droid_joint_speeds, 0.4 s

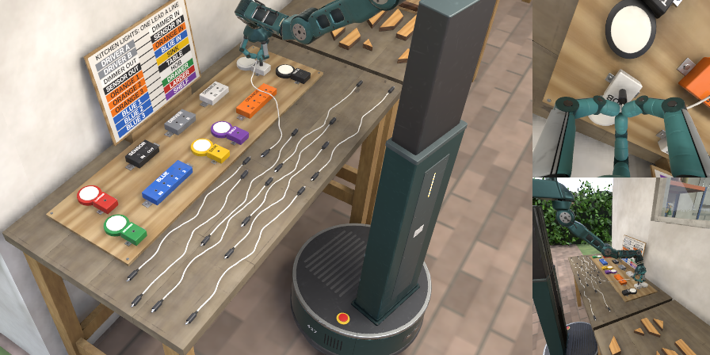R joints -5 42 44 -39 -79 -98, 616 -22 62, 0 0 -100, -31 95 0, 5, tips 0 -11 134, 9 5 133, -10 6 134. Torso joints 787. Base. Camera -770 1224 1346, 51 -48 -71, -68 -74 1

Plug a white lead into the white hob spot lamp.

[-0.03, -0.12, 0.46, 0.01, -0.30, -0.12, 0.81, 0.000, -0.003, 0.001, 0.008, 0.005, 0.001, -0.003, 0.003, 0.000, 0.001, 0.000, 0.000, 0.000]
